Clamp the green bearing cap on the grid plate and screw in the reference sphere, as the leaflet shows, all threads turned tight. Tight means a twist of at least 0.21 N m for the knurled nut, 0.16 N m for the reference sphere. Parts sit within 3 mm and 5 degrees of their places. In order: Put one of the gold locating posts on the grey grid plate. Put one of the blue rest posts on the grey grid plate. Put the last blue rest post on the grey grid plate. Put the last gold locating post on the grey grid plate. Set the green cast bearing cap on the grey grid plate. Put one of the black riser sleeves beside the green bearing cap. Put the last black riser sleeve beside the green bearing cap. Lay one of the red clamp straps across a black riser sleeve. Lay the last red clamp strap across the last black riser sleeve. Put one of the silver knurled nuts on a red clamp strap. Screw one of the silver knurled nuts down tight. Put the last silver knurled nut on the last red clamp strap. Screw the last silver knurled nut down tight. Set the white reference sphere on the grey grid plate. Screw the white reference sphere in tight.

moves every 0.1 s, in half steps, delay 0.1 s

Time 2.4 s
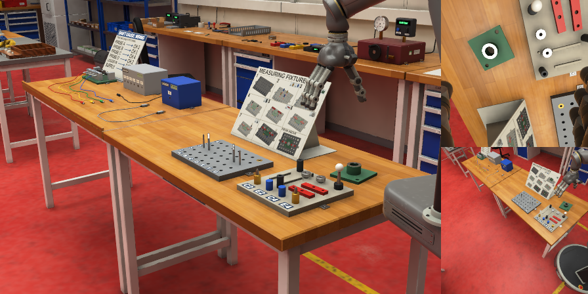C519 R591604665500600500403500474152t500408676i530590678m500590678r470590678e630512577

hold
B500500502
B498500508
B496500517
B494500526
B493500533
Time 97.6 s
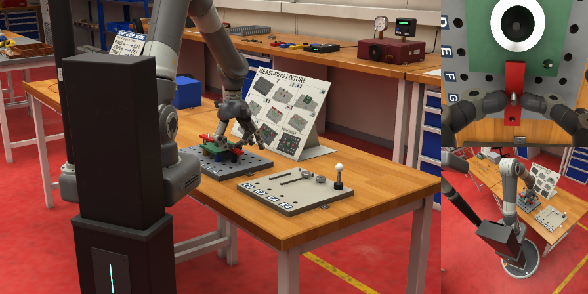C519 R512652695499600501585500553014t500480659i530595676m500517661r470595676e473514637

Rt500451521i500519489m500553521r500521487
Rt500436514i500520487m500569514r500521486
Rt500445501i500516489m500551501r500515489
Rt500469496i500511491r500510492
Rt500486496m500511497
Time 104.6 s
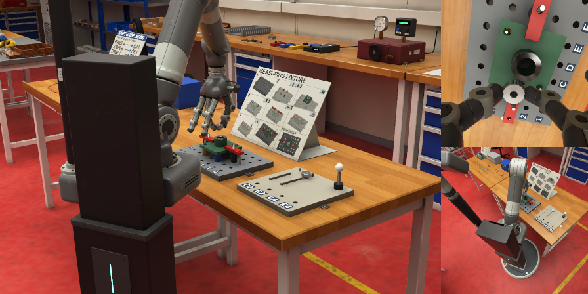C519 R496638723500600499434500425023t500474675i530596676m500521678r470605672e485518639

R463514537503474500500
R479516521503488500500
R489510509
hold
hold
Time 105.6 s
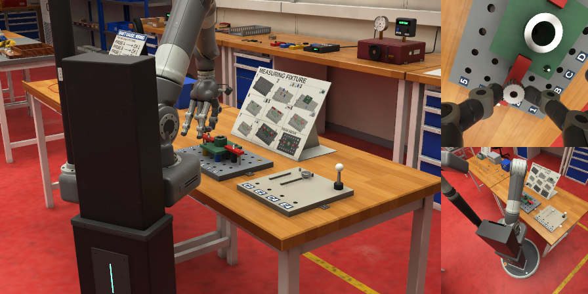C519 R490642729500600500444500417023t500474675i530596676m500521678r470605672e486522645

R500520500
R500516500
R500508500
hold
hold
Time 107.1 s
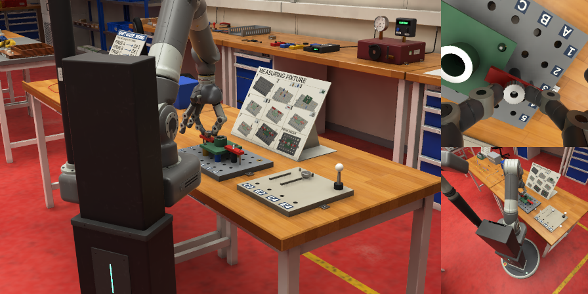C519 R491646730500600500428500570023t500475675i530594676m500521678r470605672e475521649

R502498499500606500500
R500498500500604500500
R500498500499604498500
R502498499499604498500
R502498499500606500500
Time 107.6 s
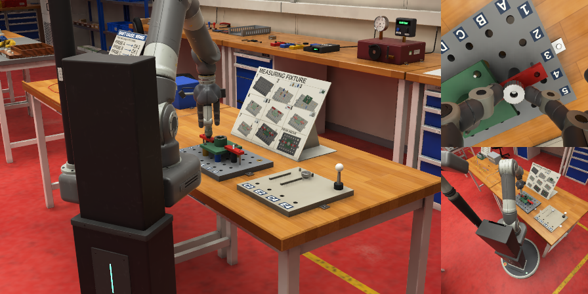C519 R491646730500600499512501599023t500475675i530594676m500521678r470605672e470521651

R502498499502608499500
R502498499500610500500e462502509
R502498499500610500500
R500498500500608500500
R502498499500608500500
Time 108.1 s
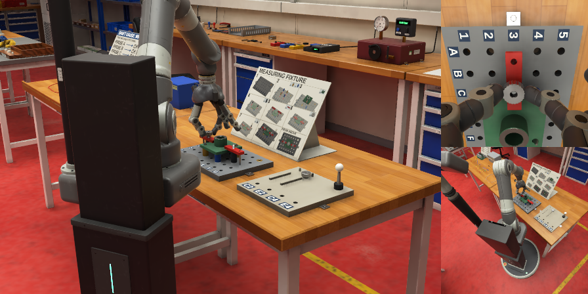C519 R491646729500600500592500539023t500475675i530594676m500521678r470605672e461521653

R502498499499608498500
R502498499499588498500
R502498499502544499500
hold
hold
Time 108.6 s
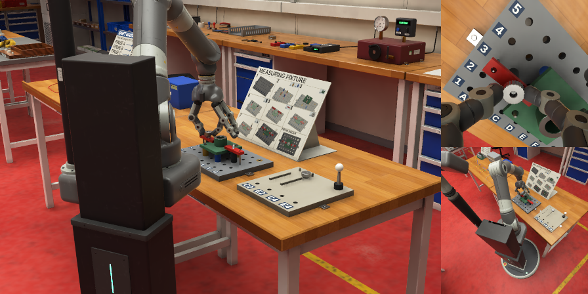C519 R491646729500600500595500468023t500474675i530594676m500521678r470605672e454522655

R500498500500494500500t500511496m500484494r500502499
R500498500498484501500t500504499m500494498r500501499
R501498502498448501500t500499500m500501500r500499500
R501500502500410500500t500498500m500502500r500499500
R500500500500392500500t500497500m500502500r500498502
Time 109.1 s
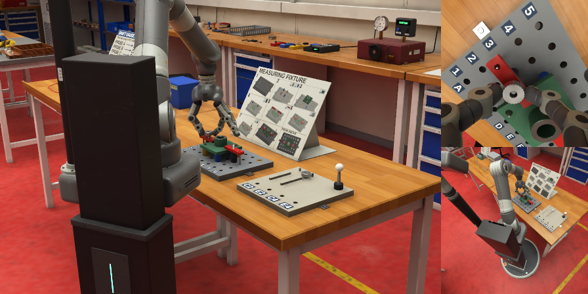C519 R491646729500600500600500507028t500472676i530594676m500523678r470605672e457522654

R500500500500390500500t500497500m500503500r500497502
R500500500500392500500i500504498m500504500r500500501
R499500498498392501500t500499500i500516492m500504500r500512492
R500500500498392501500i500517491r500516488
R500500500500392500500i500516490r500511492
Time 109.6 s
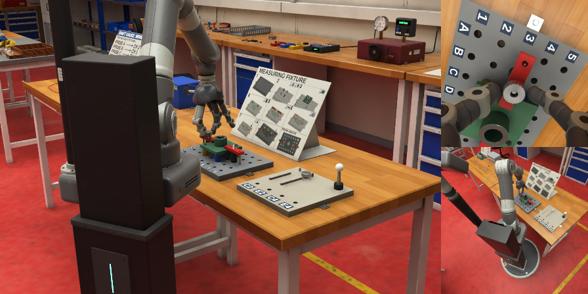C519 R491646729500600500543500590035t500469676i530608670m500528678r470612667e466521652

R500500500500392500500i500513490m500501500
R497498500500392500500i500512490r500505496
R500500500498392501500i500509493r500505496
R500500500498394501500r500505496
R500500500500394500500r500505496
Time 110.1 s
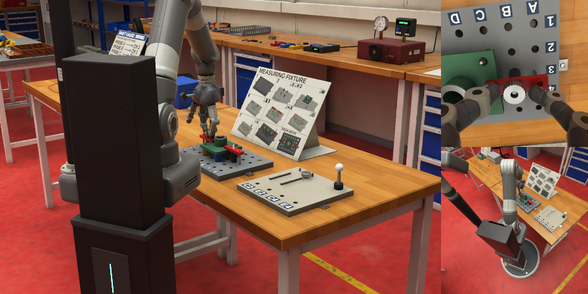C519 R491646730500600500444500583036t500469676i530625657m500528678r470620661e473521650

R499500498500396500500r500505495
R499500498498398501500
R500500500498398501500
R500500500500396500500
R500500497500398500500
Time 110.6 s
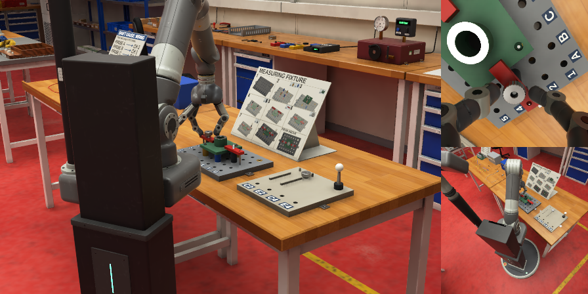C519 R490646729500600500400500496036t500469676i530624657m500528678r470624657e481522648

R500500497500398500500
R502500499500398500500
R500500500498398501500
R500500500498424501500
R501500502500468500500
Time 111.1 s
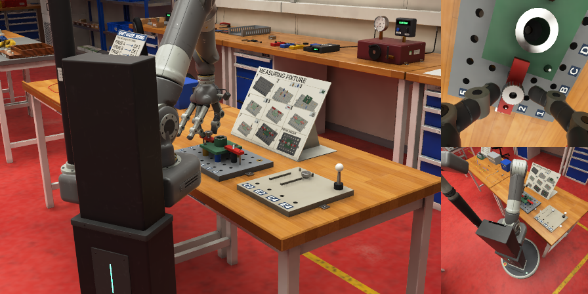C519 R490646729500600499438500421036t500469676i530624657m500528678r470625657e486523646

hold
hold
Rm500499500
R502500499500504500500t500509500m500490500
R499500498500510500500t500501500m500497499r500500501
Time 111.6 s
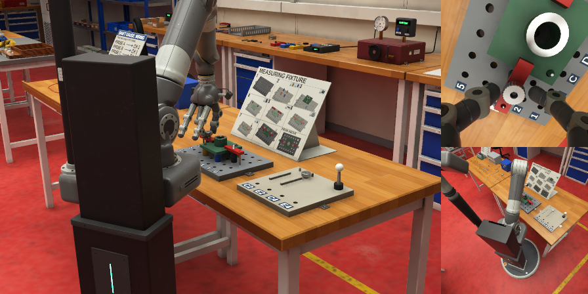C519 R491646729501600500443500418032t500471676i530624657m500526678r470625657e487523646

R499500498500520500500t500506498i500498502m500490497r500497503
R500500500500536500500t500511496i500494505m500485494r500493506
R498500501501566502500t500515495i500491508m500480492r500493506
R498498501500592500500i500492507m500481493r500492506
R498498501500602500500i500492506m500480493r500492506
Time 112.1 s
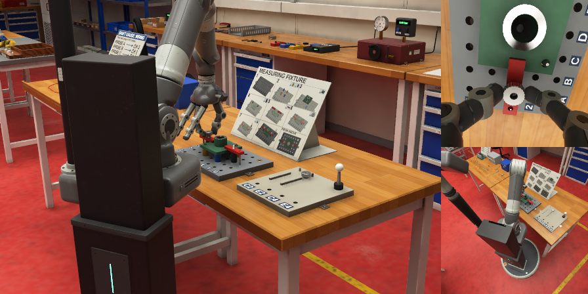C519 R491646729500600499410500456024t500474675i530617664m500522677r470617663e484522647

R498498501500604500500i500493505r500492506
R500498503502604499500i500495503r500492505
R500498503502604499500r500492505
R501498502500604500500i500502499r500492505e467496507
R503498503500606500500r500492505
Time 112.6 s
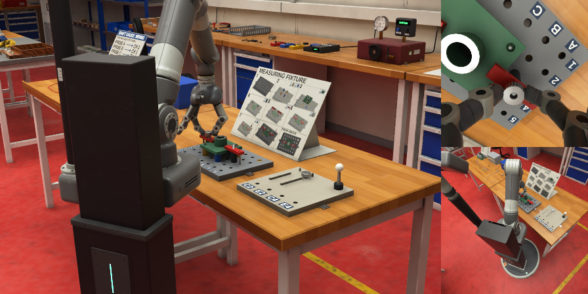C519 R490646729500600500415500553024t500474675i530604673m500522677r470605671e476521649

R503498503499604498500i500504497r500493504
R504498502500604500500
R504498502502604499500
R503498500500604497500
R504498499500604500500
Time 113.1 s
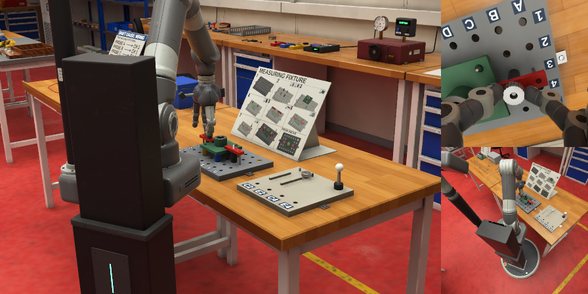C519 R490646730500600500489500599024t500474675i530602674m500521677r470599675e470521651

R504498499500606500500
R504498499500606500500r500498500
R503498497500604500500
R505498496499604498500r500498501
R505500496499608498500
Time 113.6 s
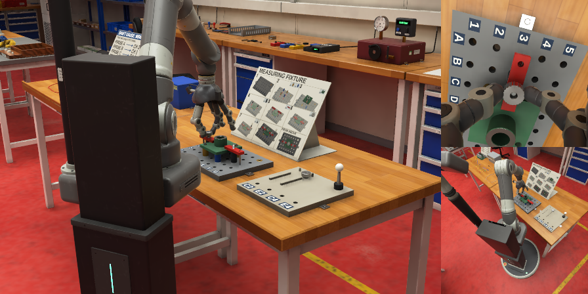C519 R491646730500600500585500553024t500474675i530602674m500521677r470596675e462521653

R502500496500610500500
R502498496500610500500
R502498496500596500500
R502498496500554500500
hold
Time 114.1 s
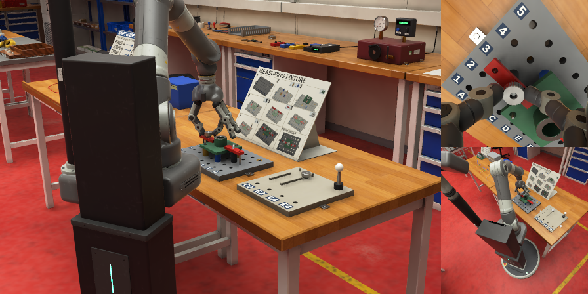C519 R491646730500600500595500469024t500474675i530602674m500521677r470596676e455523655

hold
R500498497500494500500t500512496m500483493r500499500
R500498497500484500500t500506498i500503499m500492497
R500498497498448501500t500499500i500501500m500501500r500501500
R500498497498408501500t500498500m500502500r500501500
